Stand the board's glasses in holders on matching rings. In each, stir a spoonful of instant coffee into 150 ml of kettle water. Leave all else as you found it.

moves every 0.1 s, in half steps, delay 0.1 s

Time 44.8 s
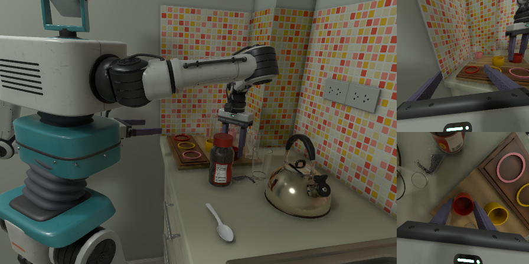C518 R539599490500600500422500563061e538508419 L456583520578513561562500421128e331591474

hold
hold
R500500500500500500493
R498494501
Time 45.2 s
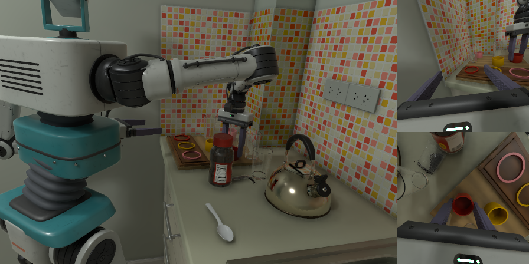C518 R539599490500600500422500563059e538508419 L456583520578513561562501421128e331591474

R497484503
R491470510500502500504
R480458516
R466450528500500500500
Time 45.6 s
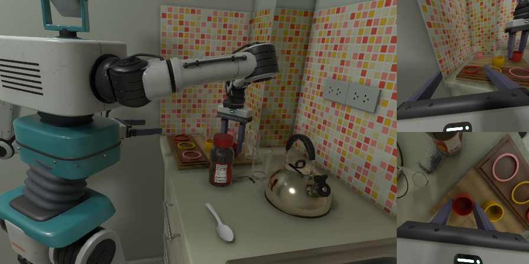C518 R537594492500600500423500563059e537507419 L456583520578513561562501421128e331591474

R451446542
R440454552
R434468559
R429486561e469484565
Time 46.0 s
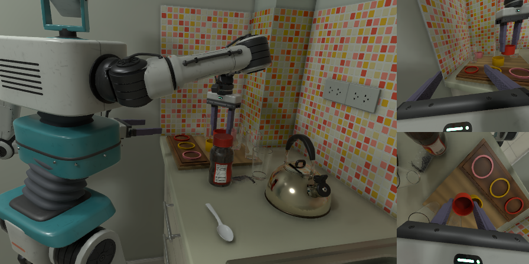C518 R526584501500600500423500563059e534502426 L456583520578512562562501421128e331591474

R425502562
R426512564
R428522563 L500500500
R428526563
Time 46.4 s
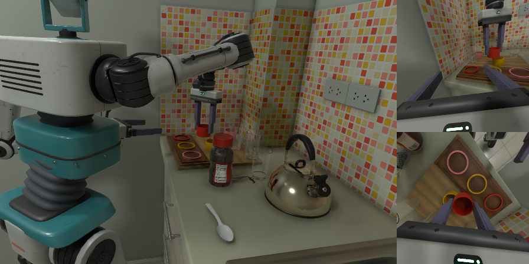C518 R509585515500600499422500563059e526501442 L456583520578513562562500422128e331591474

R428524563
R432522559
R440518552e449510551
R453510539
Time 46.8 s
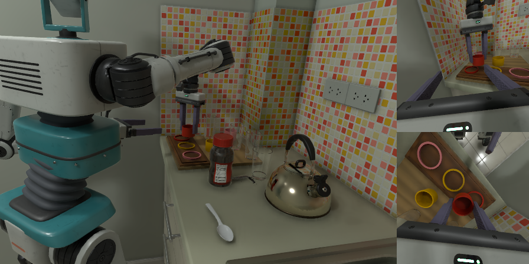C518 R493590528500600499422500563059e515506457 L456583520578513562562500422128e331591474

R469504526
R484502514
hold
hold
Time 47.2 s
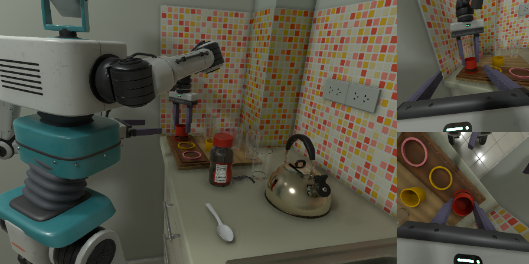C518 R487591534500600500422500563059e508507463 L456583520578513561562500421128e331591474

hold
hold
hold
hold
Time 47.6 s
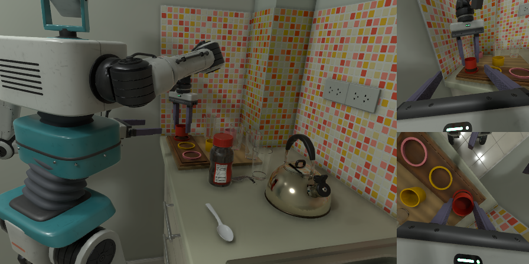C518 R487591534500600500422500563059e508507463 L456583520578513561562500421128e330591474

hold
R500504500
R500506500
R500512500
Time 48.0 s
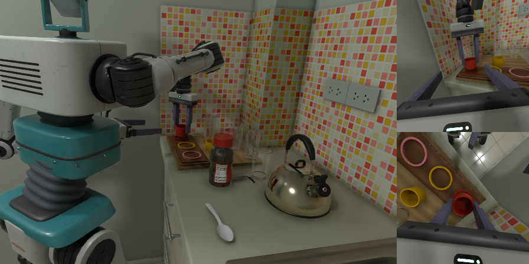C518 R487592534500600500422500563059e508507463 L456583520578513561562501421128e330591474

R500516500
R500516500
R501514502
R501512502
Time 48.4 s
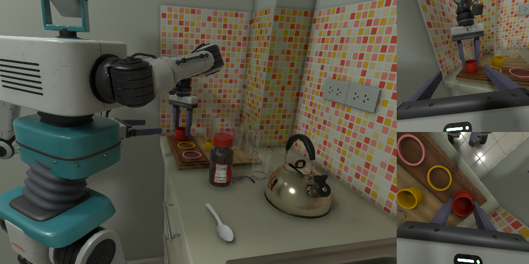C518 R487595534500600500422500563059e508509464 L456583520578513561562501421128e330591474

R500508500500500500519
hold
hold
hold
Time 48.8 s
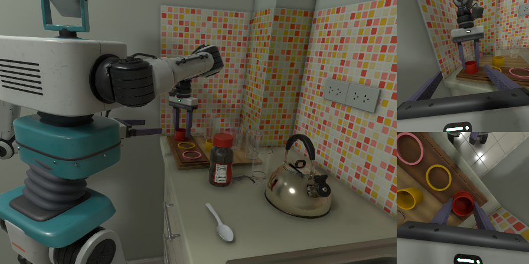C518 R488596534500600500423500563059e508510464 L456583520578513561562501421128e330591474

hold
hold
hold
hold
